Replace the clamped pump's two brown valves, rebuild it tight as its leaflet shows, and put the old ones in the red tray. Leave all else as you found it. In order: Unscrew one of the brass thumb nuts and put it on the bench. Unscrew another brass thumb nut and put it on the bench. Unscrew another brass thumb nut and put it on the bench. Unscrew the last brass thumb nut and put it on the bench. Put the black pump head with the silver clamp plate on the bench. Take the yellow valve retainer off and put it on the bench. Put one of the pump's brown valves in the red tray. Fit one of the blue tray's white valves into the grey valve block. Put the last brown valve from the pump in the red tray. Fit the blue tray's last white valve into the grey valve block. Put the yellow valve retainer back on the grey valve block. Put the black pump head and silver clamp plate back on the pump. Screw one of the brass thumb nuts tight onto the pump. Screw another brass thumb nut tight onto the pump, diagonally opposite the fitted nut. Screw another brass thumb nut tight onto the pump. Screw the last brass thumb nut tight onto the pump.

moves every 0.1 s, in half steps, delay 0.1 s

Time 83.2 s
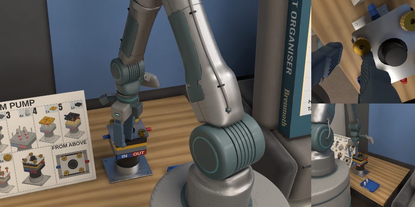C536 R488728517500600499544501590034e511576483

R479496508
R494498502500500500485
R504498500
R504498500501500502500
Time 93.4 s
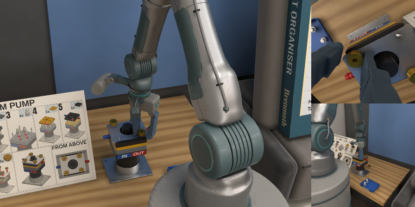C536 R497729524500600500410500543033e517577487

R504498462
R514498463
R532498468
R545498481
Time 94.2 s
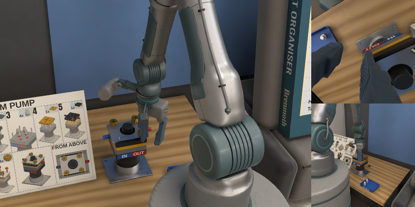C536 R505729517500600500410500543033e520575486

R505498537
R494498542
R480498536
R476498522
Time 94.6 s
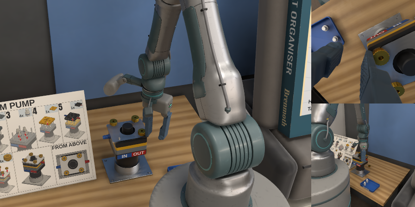C536 R507729524500600499410500543033e522576489

R467498512
R465498494
R470498472
R479498456
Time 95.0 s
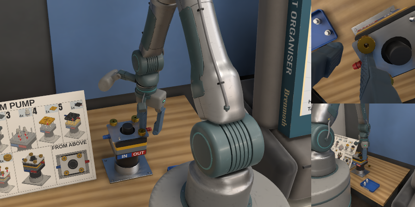C536 R501729529500600500410500543033e519577490

R486498452
R491498456
R502498463
R515498464
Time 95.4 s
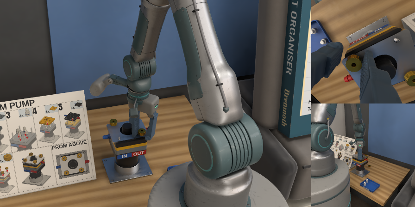C536 R496728521500600501410499543033e516576486

R532498472
R543500482
R544500505
R537500521
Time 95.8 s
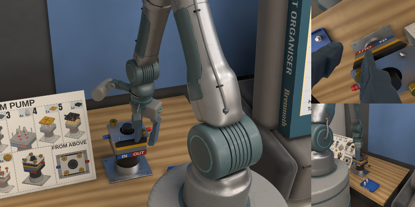C536 R500728515500600500410499543033e518575485

R526498529
R516498532
R505498537
R494498542
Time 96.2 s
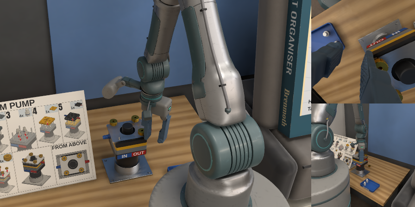C536 R507728520500600499410500543033e522575487

R480496536
R476496522
R466496510
R467496493
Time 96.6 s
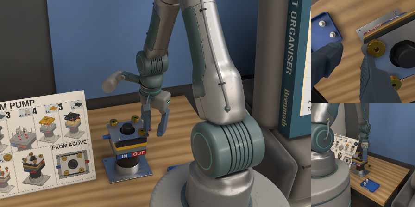C536 R505728528500600500410500543033e521577490

R473498472
R480498458
R486498452
R491498456
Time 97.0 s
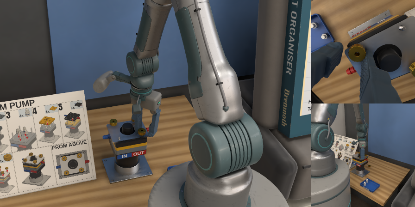C536 R498728525500600501410500543033e518577488

R503498460
R516498466
R531500471
R545500481
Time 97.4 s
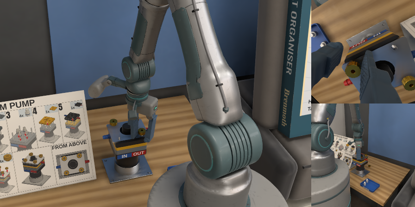C536 R496728519499600501409499542033e516575484

R545498504
R537498521
R524498527
R515498531
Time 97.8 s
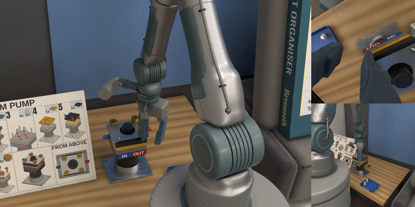C536 R505728517499600500410500543033e521574486

R504498536
R494498539
R483498530
R476498522
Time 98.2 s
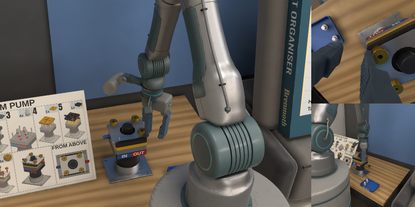C536 R507728525500600499410500543033e522576489

R468498506
R469498492
R474498471
R482498461
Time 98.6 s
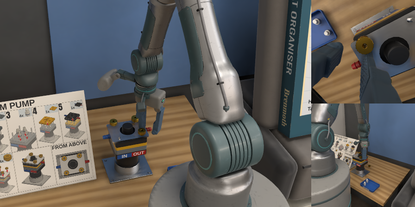C536 R501728529500600500410500543033e519577489

R492498472
R498498489498500501486
hold
hold
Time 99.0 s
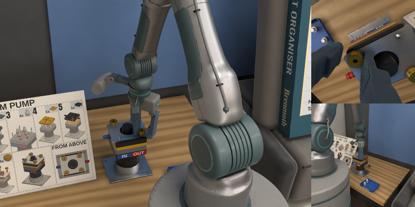C536 R498728523500600500410500543031e517577487

hold
hold
R501498497500500500496
hold
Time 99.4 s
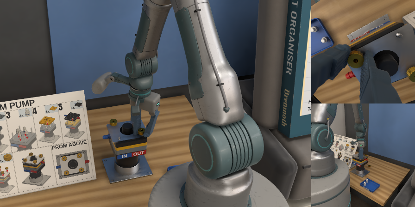C536 R498728524499600500410500543022e517577487

hold
hold
R502484499500502500500
R502468499
R502456503502506499500
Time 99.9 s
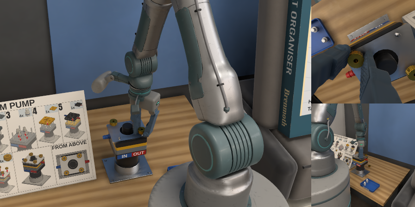C536 R498726524500600500410500544022e518576487

R501454513500512500500
R496462543500518500500
R492474576500522500500
R488486603500524500500
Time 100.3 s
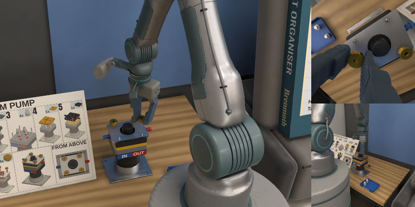C536 R497718530500600500415500553022e521573483

R487494617500528500500
R487510617502530499500
R489532612503532501500
R489564590503534501500
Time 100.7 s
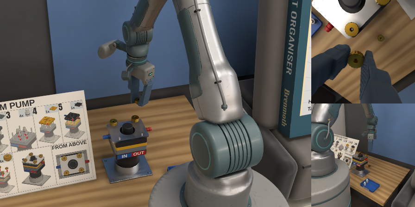C536 R494719555500600499428501569022e520581494

R494590568503534501500
R496610538504532500500
R497618518504530500500
R498622504503528501500
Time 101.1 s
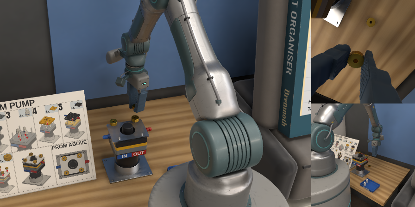C536 R492740568500600499448501585022e516599510

R499620498503526501500
R502606496503522501500
R501584494503518501500
R500556496
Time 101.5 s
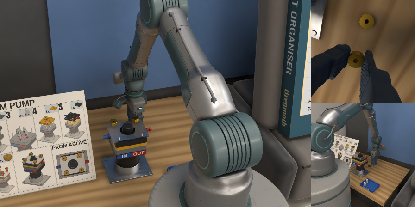C536 R492764569500600499464501593022e512617519

R500536496501504502500
R501518497
R502508499
R502502499
